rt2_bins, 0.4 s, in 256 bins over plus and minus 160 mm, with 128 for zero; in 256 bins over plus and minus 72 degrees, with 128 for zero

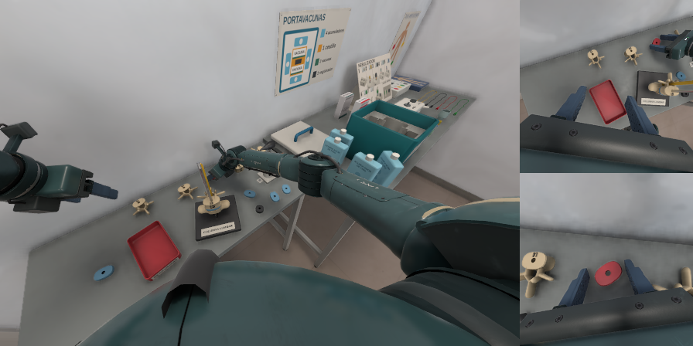R 667 19 18, 46 48 -75, 70 -72 -3, 60. L 430 262 256, 43 -7 -90, -17 -99 0, 66. Base. Camera 107 -23 564, 67 -20 -72, -29 -96 0

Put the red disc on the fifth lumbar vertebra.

0 128 129 127 128 128 128 116 128 128 128 128 128 128 102 128 128 128
